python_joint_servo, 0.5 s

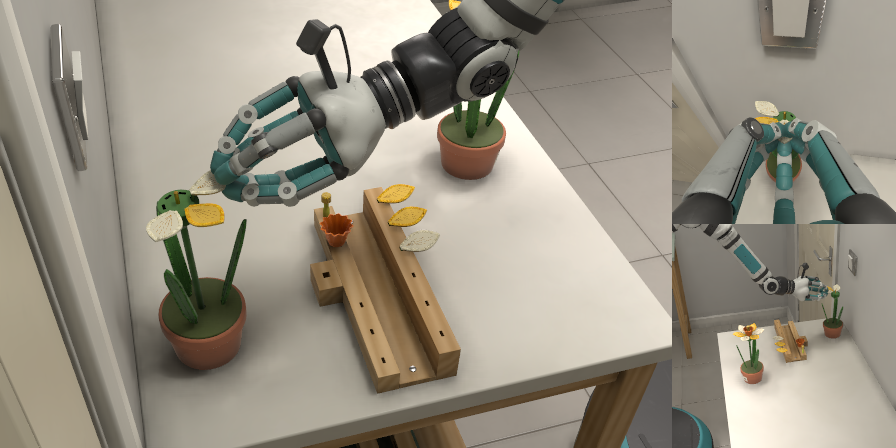R joints 7 59 86 -19 -39 153, 881 -42 231, 95 10 -30, -18 -63 -75, 4, tips 0 -11 146, 10 -3 146, 7 12 145, -3 5 145, -12 -2 146. Torso joints 807. Base. Camera 945 543 704, -20 -71 -68, -96 27 0
arm.servo_j([0.115, 1.037, 1.502, -0.328, -0.682, 2.676])
arm.gripper.move(0.004)
arm.move_thumb(0.000, -0.011, 0.146)
arm.move_index(0.010, -0.003, 0.146)
arm.move_middle(0.007, 0.012, 0.145)
arm.move_ring(-0.003, 0.005, 0.145)
arm.move_little(-0.012, -0.002, 0.146)
torso.move(0.807)
base.move(0.000, 0.000, 0.000)

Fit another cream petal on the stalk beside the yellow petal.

arm.servo_j([0.115, 1.052, 1.495, -0.326, -0.689, 2.672])
arm.gripper.move(0.000)
arm.move_thumb(0.000, -0.002, 0.140)
arm.move_index(-0.006, 0.001, 0.137)
arm.move_middle(0.000, -0.001, 0.137)
arm.move_ring(0.004, -0.006, 0.137)
arm.move_little(0.004, 0.001, 0.137)
